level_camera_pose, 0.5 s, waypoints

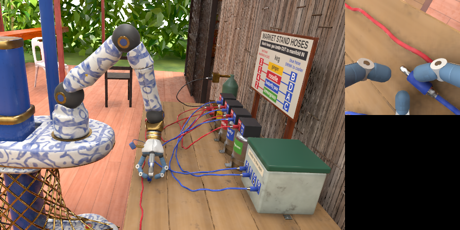R -38 587 846, 1 79 -61, 0 61 79, 30, tips 0 -23 133, 20 11 133, -20 12 132. Base. Camera 606, 3 36 93, 100 -7 0
R490647461501579439500561579030t500500500i500500500m500500500 B500500500

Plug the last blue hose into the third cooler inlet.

R495649462501579439500561579030i499500500m500500501
